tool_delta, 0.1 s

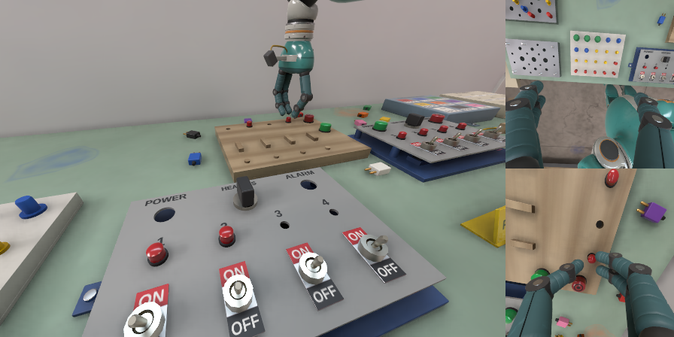R 98 129 476, 0 100 0, -55 0 84, 17, tips 0 -17 145, 12 16 147, -12 16 147. L -360 -207 4, 0 100 0, 95 0 30, 126, tips 0 75 145, 12 -74 147, -12 -74 147. Base. Head -18 33. Camera 184, 0 55 84, 100 0 0

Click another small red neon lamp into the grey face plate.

R500500514500500500499t500500500i500500500m500499500 L500500500 B500500500 E500499
